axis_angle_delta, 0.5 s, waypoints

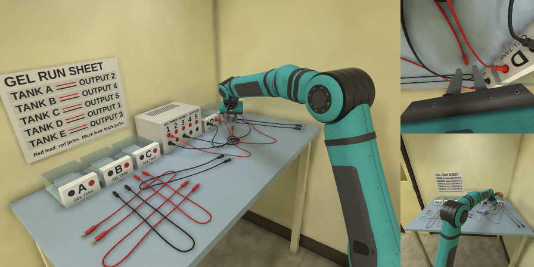R 708 -611 50, 16 -48 -86, 95 32 0, 25. Camera 258 506 505, 46 -80 -40, -88 -47 -7

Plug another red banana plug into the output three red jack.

position: 0.2 -0.7 -3.4
